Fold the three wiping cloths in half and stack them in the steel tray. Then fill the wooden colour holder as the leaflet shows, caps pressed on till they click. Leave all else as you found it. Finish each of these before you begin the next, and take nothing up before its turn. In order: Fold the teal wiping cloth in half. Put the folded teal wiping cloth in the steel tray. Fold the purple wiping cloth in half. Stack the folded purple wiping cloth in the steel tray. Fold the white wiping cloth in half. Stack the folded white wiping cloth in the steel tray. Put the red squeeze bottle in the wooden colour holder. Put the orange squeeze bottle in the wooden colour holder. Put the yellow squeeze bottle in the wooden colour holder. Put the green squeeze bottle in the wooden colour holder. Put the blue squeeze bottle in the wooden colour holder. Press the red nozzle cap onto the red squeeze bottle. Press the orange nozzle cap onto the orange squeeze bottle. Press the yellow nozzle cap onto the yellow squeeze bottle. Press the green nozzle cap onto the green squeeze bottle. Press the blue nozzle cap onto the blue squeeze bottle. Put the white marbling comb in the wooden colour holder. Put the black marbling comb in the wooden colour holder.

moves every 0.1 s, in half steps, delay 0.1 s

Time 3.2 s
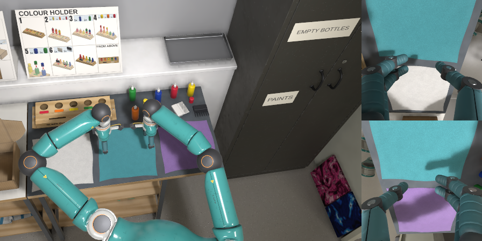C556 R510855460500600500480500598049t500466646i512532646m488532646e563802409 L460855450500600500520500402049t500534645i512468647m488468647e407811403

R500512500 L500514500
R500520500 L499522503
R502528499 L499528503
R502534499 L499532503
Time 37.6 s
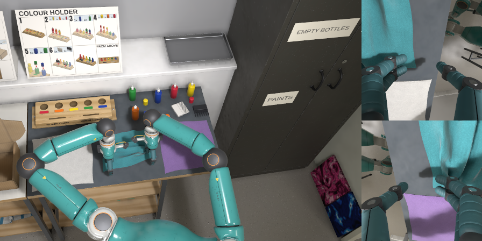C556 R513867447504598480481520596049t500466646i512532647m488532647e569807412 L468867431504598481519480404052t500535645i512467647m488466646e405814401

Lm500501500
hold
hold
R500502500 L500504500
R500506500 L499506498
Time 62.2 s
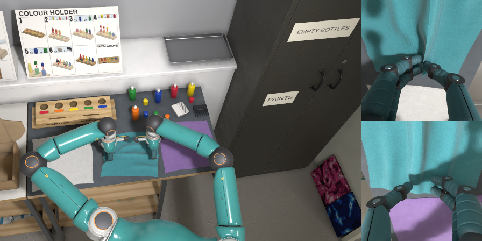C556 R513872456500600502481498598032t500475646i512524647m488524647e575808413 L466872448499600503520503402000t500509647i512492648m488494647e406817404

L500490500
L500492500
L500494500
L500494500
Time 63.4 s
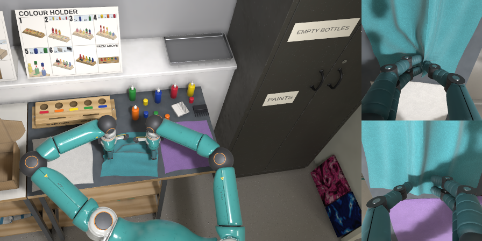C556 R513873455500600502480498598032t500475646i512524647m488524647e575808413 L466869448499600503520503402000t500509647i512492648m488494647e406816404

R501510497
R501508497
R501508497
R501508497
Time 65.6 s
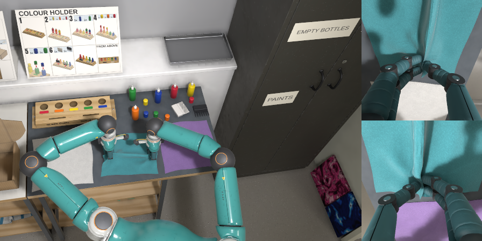C556 R514876454499600503481497598001t500490647i512507648m488510649e577809414 L466869448499600503520503402000t500509647i512492648m488494647e406816404

Rt500509496i500492496m500491497
hold
Rm500492497
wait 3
R500500500
R500494500 L500498500
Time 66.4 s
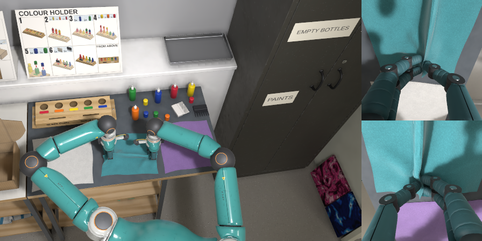C556 R514876454499600503481497598000t500491647i512506648m488508648e577809414 L466869448499600503520503402000t500509647i512492648m488494647e406816404

R500486500 L500494500
R502480499 L500492500
R502476499 L498492501
R500472500 L498490501
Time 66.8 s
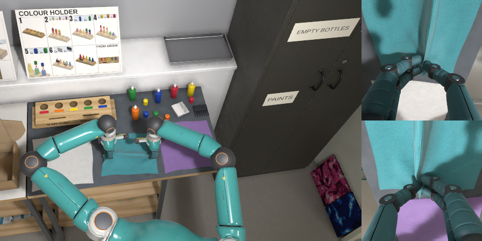C556 R514873454499600503481497598000t500491647i512506648m488507648e577808413 L466868448499600503520503402000t500509647i512492648m488494647e406816404

R498470501t500508497 L500488500
R500472500 L500488500
R501472502 L500484500
R501470502e494484494 L500480500
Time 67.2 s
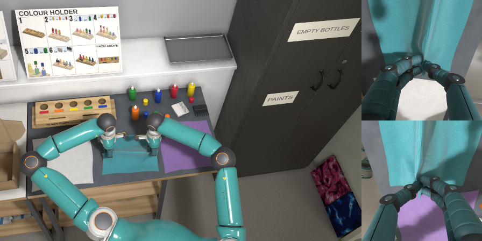C556 R514866454499600503481497598000t500492647i512505648m488506647e577805413 L465865448499600503520503402000t500509647i512492648m488494647e406816404

R499470503e490480491 L499478498
R499472503e491484493 L499474496
R499472503e494492496 L499472498
R499472503e492492496 L501472497
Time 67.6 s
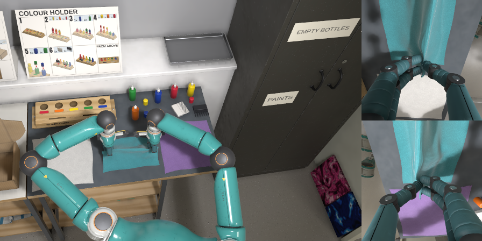C556 R513860455499600503481497598000t500492647i512505648m488506647e575802411 L465860448499600503520503402000t500509647i512492648m488494647e407815404

R499472503 L501472497
R499472503 L499472498
R499472503 L499472498
R499472503 L499470498
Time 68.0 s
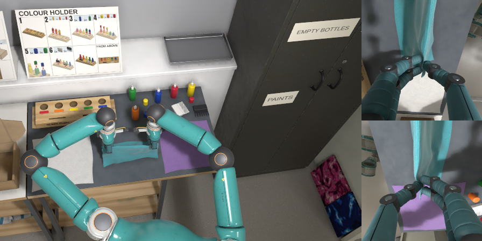C556 R513853455499600503481497598000t500492647i512505648m488506647e574800410 L465853447499600503520503402000t500509647i512492648m488494647e407813405

R501470502 L501470497
R501472502 L501472497
R499476503 L500474500
R499478503 L499478498
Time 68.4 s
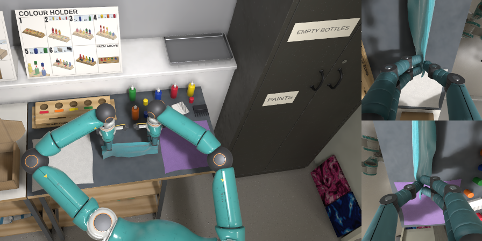C556 R513847456499600503481497598000t500492647i512505648m488506647e572798409 L465847447499600503520503402000t500509647i512492648m488494647e408812405

R498484501 L499484498
R498488501 L500490500
L500494500
hold
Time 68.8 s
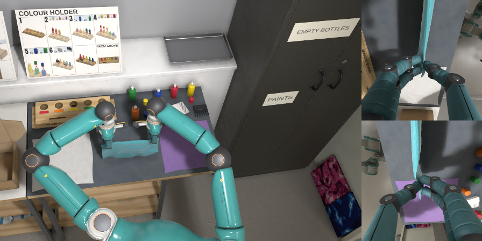C556 R513844456499600503481497598000t500492647i512505648m488506647e570798408 L465844447499600503520503402000t500509647i512492648m488494647e409811406

L500500500
hold
hold
hold
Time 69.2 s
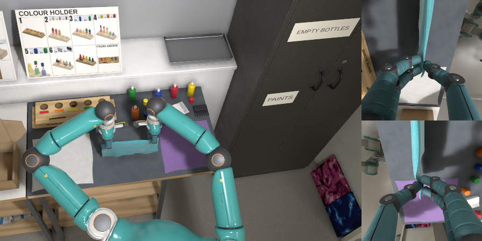C556 R513844456499600503481497598000t500492647i512505648m488506647e570797408 L465844447499600503520503402000t500509647i512492648m488494647e409811406

hold
hold
hold
hold
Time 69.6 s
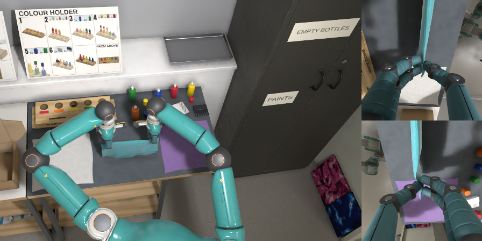C556 R513844456499600502481497598000t500492647i512505648m488506647e570797408 L465844447499600503520503402000t500509647i512492648m488494647e409811406

hold
hold
hold
hold
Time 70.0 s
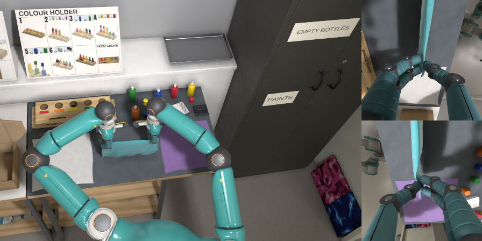C556 R513844456499600502481497598000t500492647i512505648m488506647e570797408 L465844447499600503520503402000t500509647i512492648m488494647e409811406

hold
hold
hold
hold
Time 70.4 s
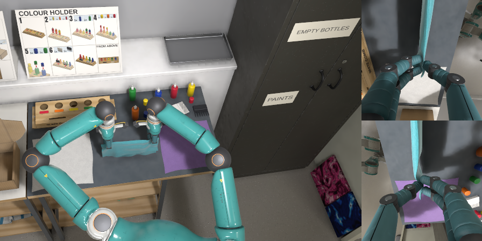C556 R513844456499600502481497598000t500492647i512505648m488506647e570797408 L465844447499600503520503402000t500509647i512492648m488494647e409811406

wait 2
R503490503504498499500 L504492501503500501500
R508480504506498500500 L508480504507500502500
R512468504511500502500 L510468505511500502500e509482501
R515460505516500503500 L515460505514500504500e511478502
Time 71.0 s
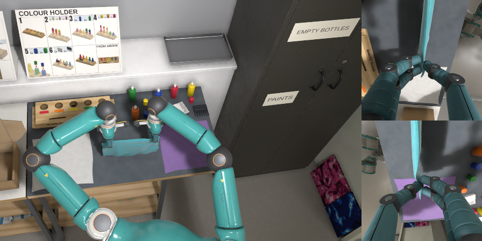C556 R514841457499600506480494598000t500492647i512505648m488506647e571796407 L466841447499600506520506402000t500509647i512492648m488494647e410811406

R517450507518500504500 L517450507518500504500e516482509
R520446510518500504500 L520446510520500503500
R525446512520502503500e537482491 L525448512520502503500
R532454512520502503500e544496499 L532454514520502503500
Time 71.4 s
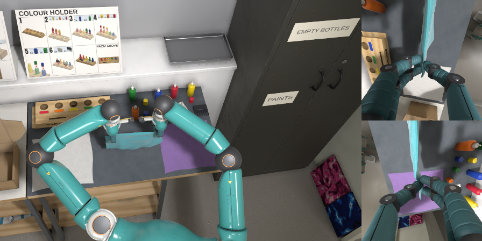C556 R518830459496598520481480596000t500492647i512505648m488506647e578790404 L470830449496598520519520404000t500509647i512492648m488494647e413806408

R541464515518502504500 L542464517518502502500
R550474514516502503500 L550474521518502502500
R554476515515504501500e556502497 L553480524518504502500
R557478516515504501500e557510499 L555480523518504502500
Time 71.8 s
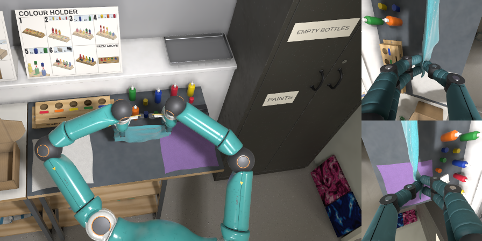C556 R528822462494594533483466593000t500492647i512505648m488506647e589788403 L480822454494594533517534407000t500509647i512492648m488494647e420802413

R557482518516504503500e557504493 L557482523518504502500
R557482518518504502500 L557484523515506501500
R555480517517504500500 L555482523515506501500
R555480517515504501500e549514494 L555482523518504502500
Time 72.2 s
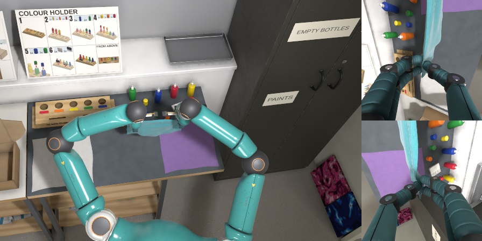C556 R540818467494589545487454588000t500492647i512505648m488506647e601789402 L492818460495589545513545412000t500509647i512492648m488494647e430799418

R557482516516504503500e549518495 L555482525518504502500
R557482518516504503500 L557482524517504500500
R557480516515504501500 L557482523517504500500
R555482517515504501500 L554482521518504502500e543484508
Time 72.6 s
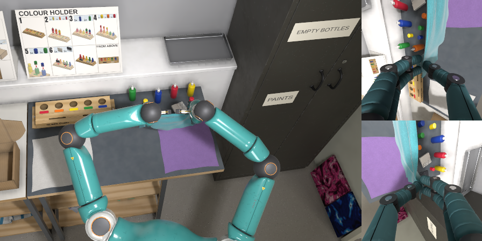C556 R553813471494583556490444582000t500492647i512505648m488506647e612792400 L505814465495583556510556418000t500509647i512492648m488494647e440796422

R555482517518504502500 L555482523516504503500e544482506
R557482518518504502500 L557480524515506501500
R557482516515504501500 L555482525517504500500
R555482517515504501500 L555482523517504500500
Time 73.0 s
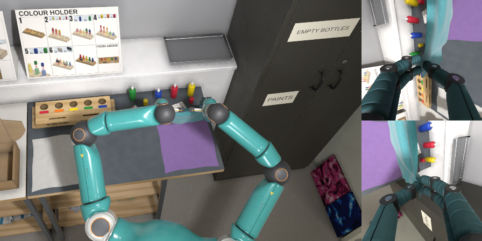C556 R565809475495575566493434575000t500492647i512505648m488506647e622793396 L517809471496576565507565425000t500509647i512492648m488494647e450793424

R555482519516506503500 L557480523518504502500
R555484519516506503500e536506475 L555482523518504502500
R550484516515504501500 L550484521515506501500
R543484513513502502500 L542484517513504500500
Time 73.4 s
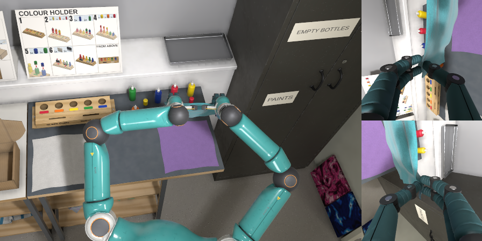C556 R578805479497567575497425567000t500492647i512505648m488506647e630795391 L529805477496567574504575433000t500509646i512492648m488494647e461791425

R530490508509502501500 L532488514511502500500
R524494507506502500500 L522492509507502502500
L510496505504502501500
hold
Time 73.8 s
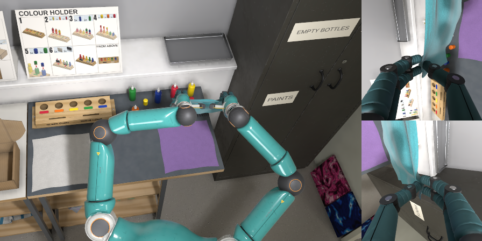C556 R584803481498562579498421562000t500492647i512505648m488506647e634797388 L535803479497562579502579438000t500509646i512492648m488494647e467790425

R498500501
hold
hold
hold
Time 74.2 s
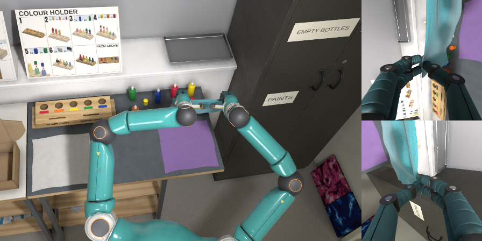C556 R584803481498562579498421562000t500492647i512505648m488506647e635797388 L535803479498561579502579439000t500509646i512492648m488494647e467790425

hold
hold
hold
hold
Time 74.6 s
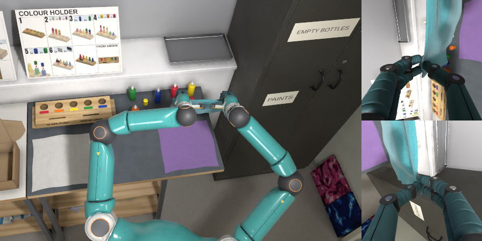C556 R584803481498562579498421562000t500492647i512505648m488506647e635797388 L535803479498561579502579439000t500509646i512492648m488494647e467790425

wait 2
B504498502
B514493506
B528487512
B541481517
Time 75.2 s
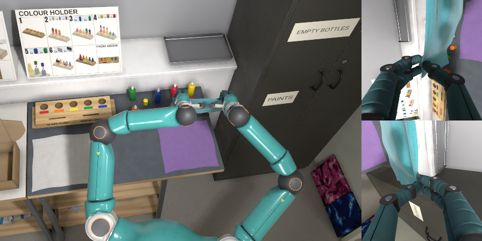C556 R584802482497561579497421561000t500492647i512505648m488506647e636797391 L535802481497561579502579439000t500509646i512492648m488494647e468790427

B547478520
B547478520
B541482517
B529487512
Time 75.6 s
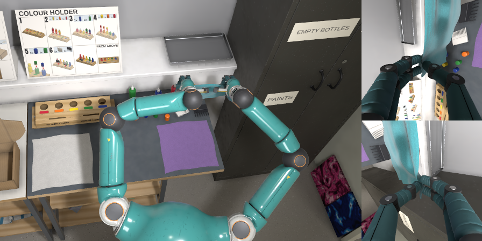C556 R587803504493562578494422562000t500492647i512505648m488506647e644797415 L539803500493561579505579439000t500509646i512492648m488494647e474790441

B514493506
hold
B499501500
B500500500
